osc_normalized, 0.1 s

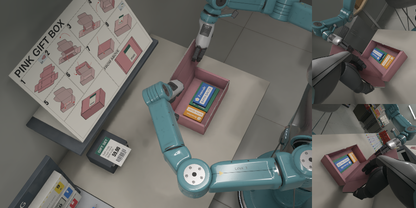R 565 -107 184, 20 0 -98, -16 99 -3, 60, tips 14 9 124, 21 83 125, 5 84 125. L 563 133 185, 20 0 -98, 13 99 3, 55, tips 14 -13 124, 21 -81 125, 5 -84 125. Base. Camera 218 701 1377, 28 -39 -88, -87 -49 -7

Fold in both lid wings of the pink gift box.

[-0.018, 0.007, 0.005, 0.026, -0.025, -0.120, 0.11, 0.001, 0.045, -0.007, 0.000, -0.029, -0.006, 0.003, -0.020, -0.006, -0.013, -0.007, 0.003, -0.017, -0.035, 0.106, 0.32, -0.003, -0.020, -0.001, 0.000, 0.015, -0.001, 0.001, 0.010, 0.000, 0.000, 0.000, 0.000]
